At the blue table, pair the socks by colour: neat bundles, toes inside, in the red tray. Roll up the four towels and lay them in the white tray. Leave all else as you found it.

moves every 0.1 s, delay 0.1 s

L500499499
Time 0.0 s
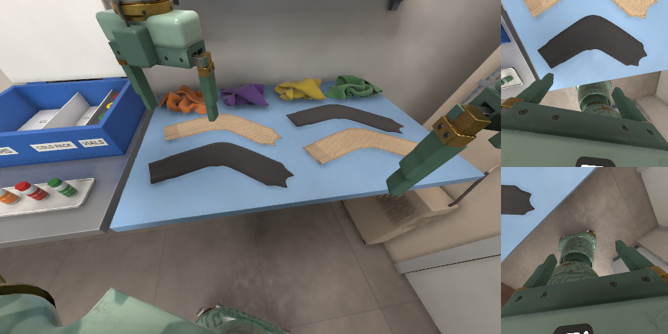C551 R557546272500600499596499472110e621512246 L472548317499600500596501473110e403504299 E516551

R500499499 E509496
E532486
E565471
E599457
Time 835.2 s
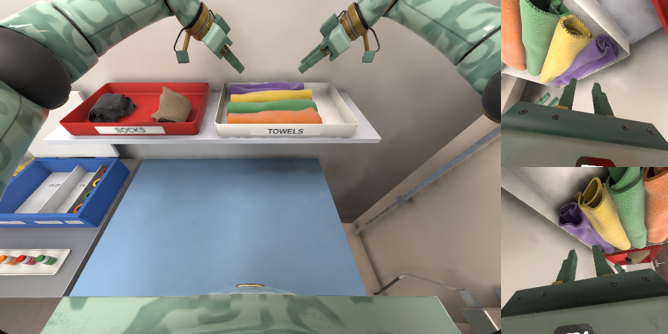C550 R541554388442575532465513407030e594529303 L493554388557576532454497589030e429526308 E500550

R494510504499502501503 L506510504500501500503
R489522509498504502504 L512521509501501500504
R487529513498506502500 L515527512
R488527512498506502500 L513525512
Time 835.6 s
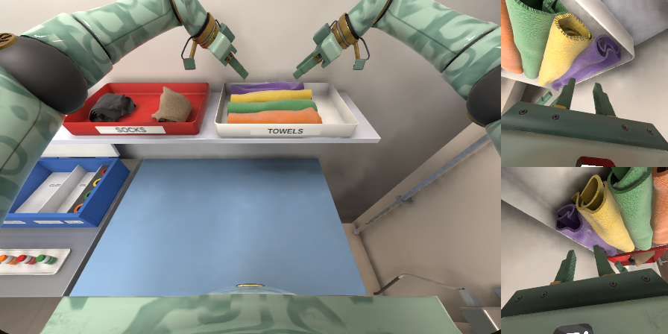C550 R538560391442574533461510408034e592531305 L497560391557575532455496589034e432529309 E500550

R491523507 L509523507501499500500
R496518502 L505520502
R497516501 L502519501
R498516501 L502518501
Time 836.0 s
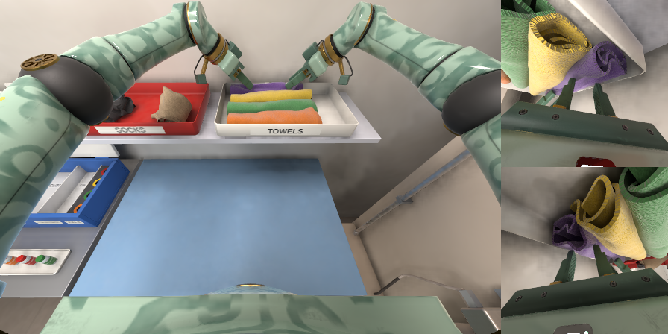C550 R535569393442574534457508410034e589537307 L500570394557575533454496589034e438534310 E500550

R499510501 L501511501
hold
hold
hold
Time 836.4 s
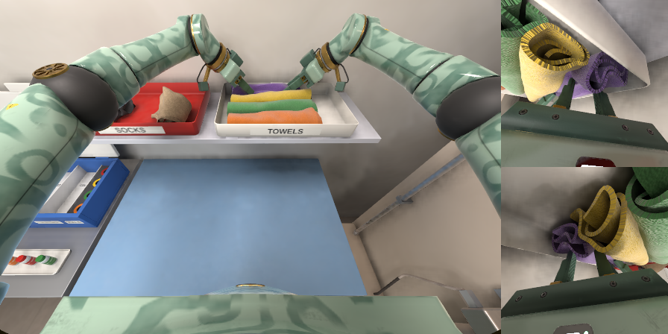C550 R534573394442574534457508410034e589539307 L500574394557575533454496589034e438537311 E500550

L500500500
hold
R500500499
R500501499 L500501499
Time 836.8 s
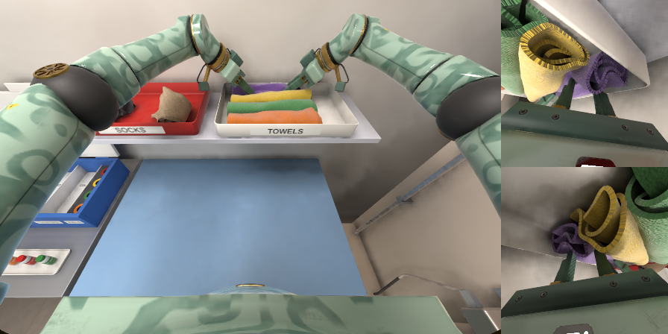C550 R534573394442574534457508410034e589539307 L500574394557575533454496589034e438537311 E500550

R500502499 L500502499
R500503500
L499501500
R499502500 L500502500
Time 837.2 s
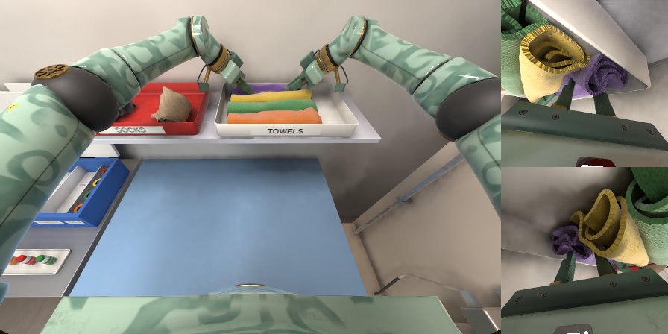C550 R534574394442574534457508410034e589540307 L500574394557575533454496589034e438537311 E500550

hold
R500502499 L500502499
hold
R500502500 L499502500
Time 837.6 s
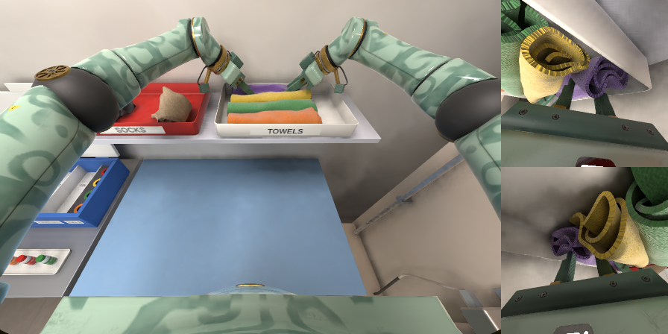C550 R534574394442574534457508410034e589540307 L500575394557575533454496589034e438538311 E500550

R500502500500500500496 L499502500500500501495
R500502500
R500502500 L500501500500500500497
R500502500499500500497 L500502500500500500490
